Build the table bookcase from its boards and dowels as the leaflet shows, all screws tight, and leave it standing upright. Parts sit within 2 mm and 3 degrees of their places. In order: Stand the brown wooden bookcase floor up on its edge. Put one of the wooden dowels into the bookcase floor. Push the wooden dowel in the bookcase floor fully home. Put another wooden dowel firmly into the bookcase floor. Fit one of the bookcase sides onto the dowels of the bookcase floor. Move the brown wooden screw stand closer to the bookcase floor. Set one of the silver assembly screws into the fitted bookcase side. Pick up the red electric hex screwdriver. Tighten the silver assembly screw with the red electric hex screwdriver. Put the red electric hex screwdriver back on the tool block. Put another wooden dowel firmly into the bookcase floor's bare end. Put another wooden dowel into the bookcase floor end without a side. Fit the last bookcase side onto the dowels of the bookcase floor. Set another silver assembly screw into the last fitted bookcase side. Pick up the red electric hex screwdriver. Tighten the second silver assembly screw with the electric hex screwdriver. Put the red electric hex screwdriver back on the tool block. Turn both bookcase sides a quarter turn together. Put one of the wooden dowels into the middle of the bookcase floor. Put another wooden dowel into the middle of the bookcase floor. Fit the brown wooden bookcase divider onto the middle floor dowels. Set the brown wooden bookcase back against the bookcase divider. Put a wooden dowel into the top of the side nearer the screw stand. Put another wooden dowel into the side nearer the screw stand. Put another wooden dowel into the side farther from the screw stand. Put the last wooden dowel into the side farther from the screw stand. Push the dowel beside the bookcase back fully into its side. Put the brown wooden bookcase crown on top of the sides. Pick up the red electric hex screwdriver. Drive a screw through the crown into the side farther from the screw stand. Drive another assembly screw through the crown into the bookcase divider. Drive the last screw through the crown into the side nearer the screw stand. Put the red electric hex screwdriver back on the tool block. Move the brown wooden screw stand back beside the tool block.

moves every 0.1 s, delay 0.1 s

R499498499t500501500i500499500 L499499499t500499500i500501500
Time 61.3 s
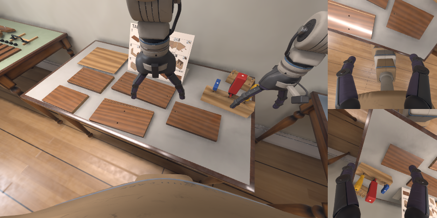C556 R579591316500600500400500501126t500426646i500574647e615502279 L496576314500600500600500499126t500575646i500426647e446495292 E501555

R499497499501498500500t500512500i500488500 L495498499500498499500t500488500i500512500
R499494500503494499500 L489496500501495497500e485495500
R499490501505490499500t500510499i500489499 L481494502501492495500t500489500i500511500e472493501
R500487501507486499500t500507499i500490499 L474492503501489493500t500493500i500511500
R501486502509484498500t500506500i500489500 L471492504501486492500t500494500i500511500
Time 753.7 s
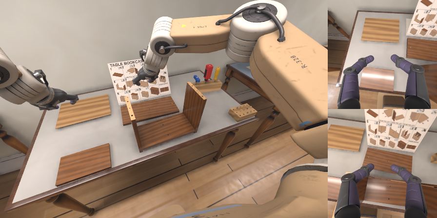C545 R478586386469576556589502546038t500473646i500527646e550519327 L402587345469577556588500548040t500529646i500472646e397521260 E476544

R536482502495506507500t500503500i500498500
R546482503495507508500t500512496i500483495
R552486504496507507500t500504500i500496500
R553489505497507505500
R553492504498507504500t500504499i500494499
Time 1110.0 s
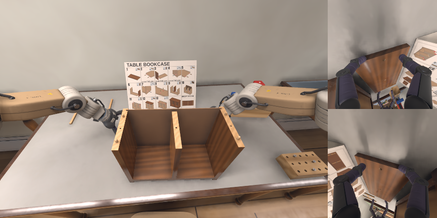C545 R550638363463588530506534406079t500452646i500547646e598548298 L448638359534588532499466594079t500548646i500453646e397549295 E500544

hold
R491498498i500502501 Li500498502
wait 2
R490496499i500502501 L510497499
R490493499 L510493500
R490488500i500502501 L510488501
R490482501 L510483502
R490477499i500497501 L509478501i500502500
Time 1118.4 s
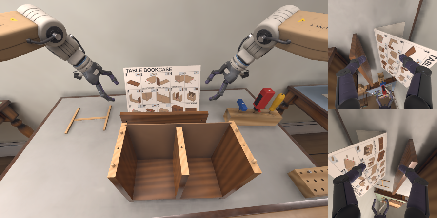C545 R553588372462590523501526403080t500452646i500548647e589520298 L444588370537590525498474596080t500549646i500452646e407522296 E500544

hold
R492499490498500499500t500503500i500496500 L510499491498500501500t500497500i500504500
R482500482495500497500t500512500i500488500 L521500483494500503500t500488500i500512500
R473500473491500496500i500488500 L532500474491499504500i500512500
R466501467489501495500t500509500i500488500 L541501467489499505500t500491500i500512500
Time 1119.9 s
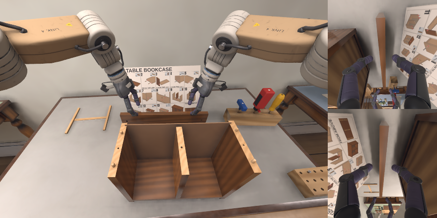C545 R530596350474597500502500400047t500468646i500531647e573520300 L471596349525597501499500600047t500532646i500469646e426520300 E500544

hold
R500499498
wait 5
L499499499
hold
hold
hold
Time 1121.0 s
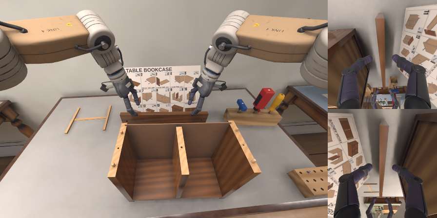C545 R530596350474597500502500400047t500468646i500531647e573520300 L471596349526597501499500600047t500532646i500468646e427521300 E500544

R501510498 L501510498500499500500
R501522499 L501522498
R501531499 L501531498
R500534499 L500534498500500499500
R500531498 L499531498
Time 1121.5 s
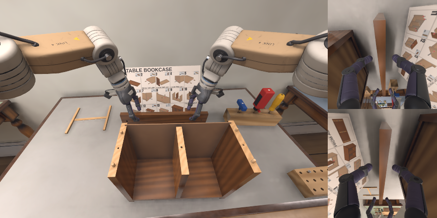C545 R530608350474597499502500400047t500468646i500531647e574527302 L472608349526597500498500600047t500532646i500468646e426528302 E500544

R500528497 L499528498
R501522498 L500522498
R501517498 L500517497
R500513498 L500513498
R500509497 L500509498
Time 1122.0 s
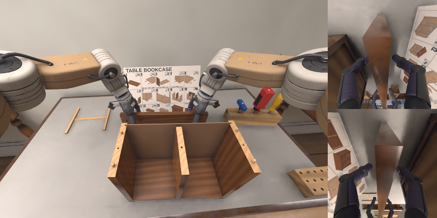C545 R530620350474597499502500400047t500468646i500531647e573535303 L472620349526596500498500600047t500532646i500468646e426535303 E500544

R500504498
L499500498
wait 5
R501498498
hold
hold
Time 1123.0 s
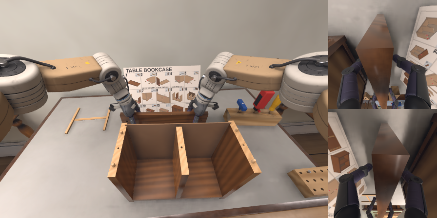C545 R530621351474597500502500400047t500468646i500531647e573535303 L472621349526596501498500600047t500532646i500468646e426536303 E500544

R500499498
hold
Rt500505500i500495500 Lt500495500i500505500
hold
Rt500505500i500495500 Lt500495500
Rt500505500i500495500 Lt500495500i500504500
Rt500505500i500495500 Lt500495500i500504500
Rt500505500i500495500 Lt500495500i500504500
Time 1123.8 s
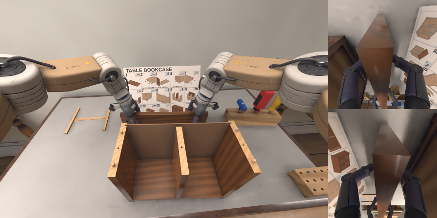C545 R530621351474597500502500400034t500475646i500525647e573535303 L472621349526596501498500600034t500525646i500474646e426536303 E500544

Rt500505500i500495500 Lt500495500i500504500
Rt500505500i500495500 Lt500495500i500504500
Rt500505500i500495500 Lt500495500i500504500
Rt500505500i500495500 Lt500495500i500504500
Rt500505500i500495500 Lt500495500i500504500
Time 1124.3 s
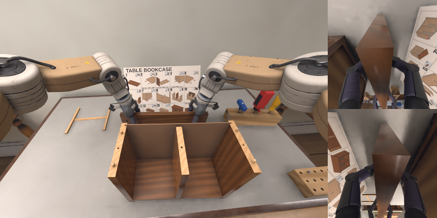C545 R530621351474597500502500400019t500483646i500518647e573535303 L472621349526596501498500600021t500517646i500480646e426536303 E500544

Rt500505500i500500499 Lt500495500i500504500
Rt500505500i500501499 Lt500501500i500504500
Rt500514494i500477490 Lt500499499i500501500
Rt500527484i500456473 Lt500484492i500523490
Rt500536473i500446456 Lt500469482i500541474
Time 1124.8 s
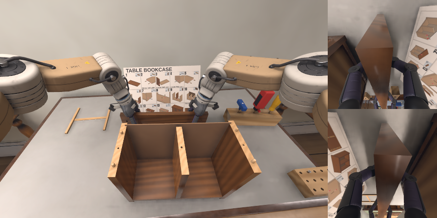C545 R530621351474597500502500400012t500488646i500516646e573536303 L472621349526596501498500600013t500514646i500484646e426536303 E500544

Ri500448457 Lt500461473i500551458
Ri500448457
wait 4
R501497498 L500497498
hold
hold
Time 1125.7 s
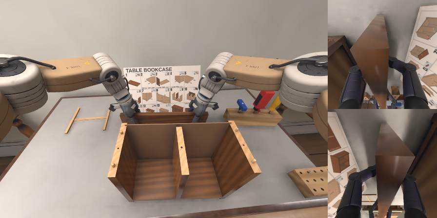C545 R530621350474597500502500400011t500489645i500516646e573536303 L472621349526596500498500600010t500511645i500484646e426536303 E500544

hold
R500494498 L499494498
R500490498 L499490498
R500486497 L499486497
R501483497 L499483497
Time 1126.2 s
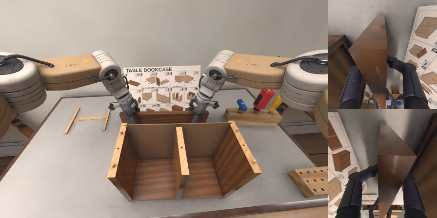C545 R530618350474597500502500400011t500489645i500516646e574534303 L472618349526596501498500600010t500511645i500484646e426535302 E500544

R501480498 L500480497
R501479498 L500479498t500464475i500551458
R501481498 L499482498
R501486497 L500486497
L499492497
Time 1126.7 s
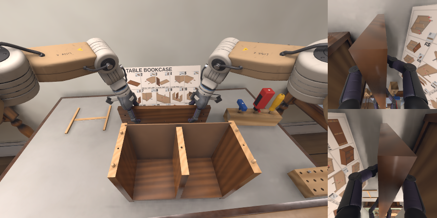C545 R530610351474597500502500400011t500489645i500516646e574529302 L472610349526596501498500600010t500511645i500484646e425530302 E500544

R501496497
hold
R501497498
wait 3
R501493499502500500500 L499492499502500501500
R500487500505500500500 L499487500504500501500
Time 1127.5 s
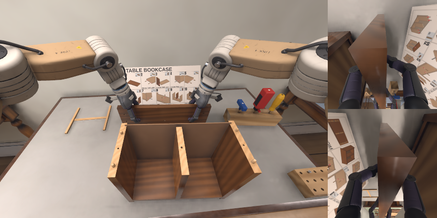C545 R530609350474597500502500400011t500489645i500516646e575528302 L472610349526596501498500600010t500511645i500484646e425529302 E500544

R500480502508501500500 L499480501507500500500
R499476503510500501500 L498476503510500500500
R499471505512500501500 L497470505513500500500
R499466506514500501500 L498466506514500500500
R499465507515500500500 L497465506515500500500
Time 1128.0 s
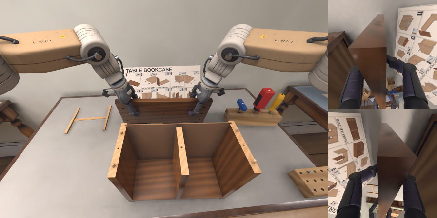C545 R529598354473595517502518402011t500489645i500516646e584521299 L471598353526595518498482598010t500511645i500484646e416522299 E500544

R499465507515500500500 L497465507515500500500
R499466507515500501500 L497466507515499500500e490484492
R499465507515500501500 L497466508515499500500e491483491
R499465508516500500500 L498465507515500500500e492487492
R499466508516500500500 L497465507515500501500e492490493
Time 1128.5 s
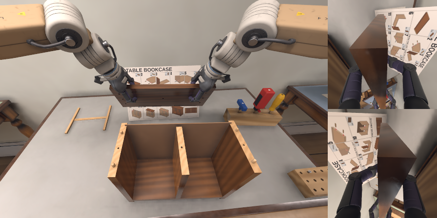C545 R528580359473586543502545411011t500489645i500516646e590513295 L470580358525586544497455589010t500511645i500484646e409513294 E500544

R498467508515500501500 L497467508515500501500t500465476i500551457e493490493
R499466508515500501500 L498467508516500500500
R499466508515500501500 L498467508516500500500
R499466508516500500500e503490494 L497466508515500500500
R499467508516500500500e502491495 L497467508515500500500
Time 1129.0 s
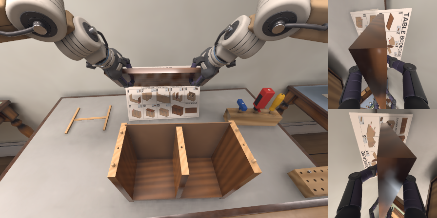C545 R527563365472571565502568426011t500489645i500516646e593508291 L469563364524571566498432573010t500511645i500484646e405508290 E500544

R498467508516500501500e502494496 L497467508516499500500
R499467509516500501500e502495496 L497467509516499501500
R499468509515500500500e502497497 L498468509515500501500
R499467509516500500500e502498498 L498467509515500500500
R499468509516500501500 L498468509516500500500
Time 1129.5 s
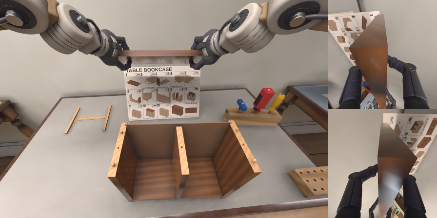C545 R526546371472550582501586449011t500489644i500516646e595504289 L468546370524550583499414552010t500511645i500484646e402505287 E500544

R499468509516500501500 L497468509516500500500
R499468509516500501500 L497468509516500500500
R499467510516500501500 L497467509516500500500
R499468510516500500500 L497468510516499500500
R499468510516501500500 L498469510516499500500e498502500
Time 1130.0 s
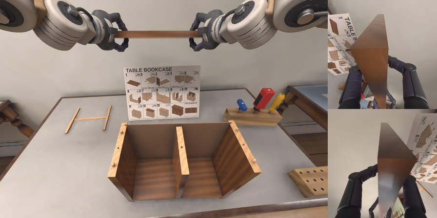C545 R525529377471524592501597475011t500489644i500516646e596504288 L467529376524524594499403525010t500511645i500484646e399506286 E500544

R499470510515500501500 L498470509515500500500
R499474508513500501500e499502502 L498474507513500500500
R500481505510500501500i500447458e498500501 L498480505509500500500
R500488502506500500500e499502502 L498489503505500500500
Re499503502 L499495500
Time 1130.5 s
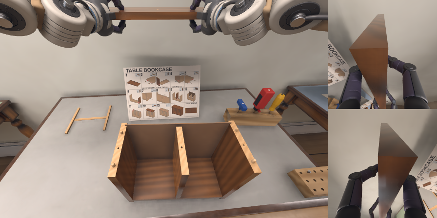C545 R524516382471504596500600496011t500489644i500516646e596504289 L466516381523504597500400504010t500511645i500484646e398506285 E500544

hold
Lt500465477i500552456
hold
B495499500
B486497500
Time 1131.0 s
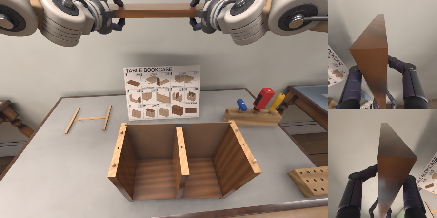C545 R524516382471503596500600497011t500489644i500516646e596504288 L466516381523503597500400503010t500511645i500484646e398506285 E500544

B475495500
L501495494 B465494500
B456492500
B448490500
B442489500
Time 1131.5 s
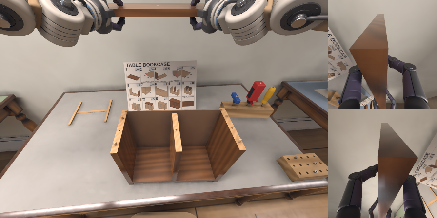C545 R524516382471503596500600497011t500489644i500516646e596504288 L466516380523503597499400503010t500511645i500484646e398506285 E500544

B436488500
B434488500
B433487500
B433487500
B435488500
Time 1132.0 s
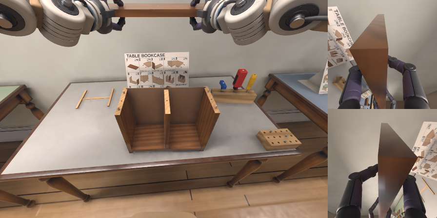C545 R524516382471503596500600497011t500489644i500516646e596504289 L466516381523503597500400503010t500511645i500484646e398506285 E500544

B439488500
B443489500
B452491500
B459492500
B469494500
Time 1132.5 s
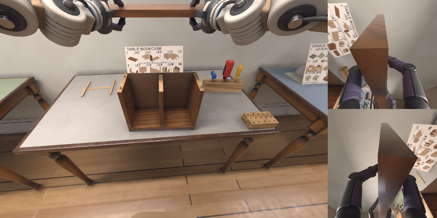C545 R524516383471503596500600497011t500489644i500516646e595505290 L466516381523503597500400503010t500511645i500484646e398506287 E500544

B479496500
B489498500
hold
hold
hold
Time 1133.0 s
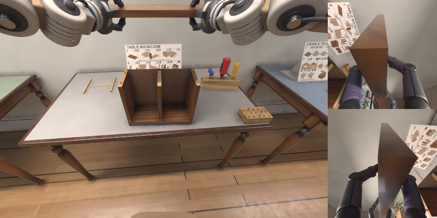C545 R524516383471503596500600497011t500489644i500516646e596505289 L466516381523503597500400503010t500511645i500484646e398506286 E500544

hold
Lt500466478i500552455
hold
hold
R500498499 L500498499
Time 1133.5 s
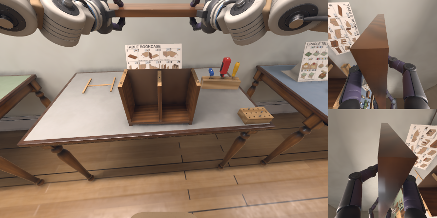C545 R524516383471503596500600497011t500489644i500516646e596504289 L466516381523503597500400503010t500511645i500484646e398506285 E500544

R500500498 L500500498
R500504498e502515505 L500504498e499515505
R501510498e503526507 L500510498e497527507
R501516499e503532507 L500516499e498532508
R501518499e503533507 L501518499e498533507
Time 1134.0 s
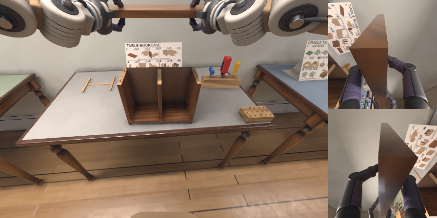C545 R524516382471503596500600497011t500489644i500516646e597508290 L466516380523503597500400503010t500511645i500484646e397510287 E500544

R500523498e503535508 L500523498e498535507
R500524498e502535507 L500524498e498535507
R500522498e501532506 L500521498e499532506
R501519498e501529505 L500519498e500529505
R501518498e501528505 L500518498e500528505
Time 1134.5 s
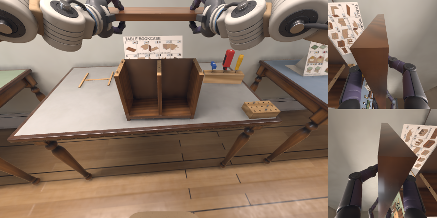C545 R524518381471503596500600497011t500489644i500516646e599514292 L466518379523503597500400503010t500511645i500484646e396516288 E500544

R500517499500500500500e500527505 L500518499e500527505
R500517499e500525504 L500516499e500525504
R500516498e500525504 L500516498e501524504
R501517498e501527504 L501518497e501527504
R501519498e501529504 L501519498e500529505
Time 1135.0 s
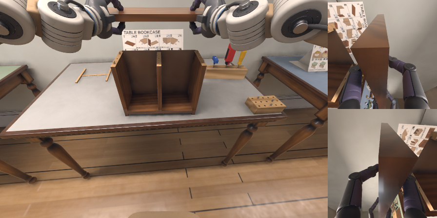C545 R524518380471504596500600496011t500489644i500516646e599517292 L466518378523503597500400504010t500511645i500484646e395519289 E500544

R500518498e500527504 L500517499500500500500e500527505
R500517498e500525504 L500516498e501525504
R500517498e500526504 L500517498e501526504
R500518498e500528505 L500518498e500528505
R500517498e500527505 L500518498e500526505
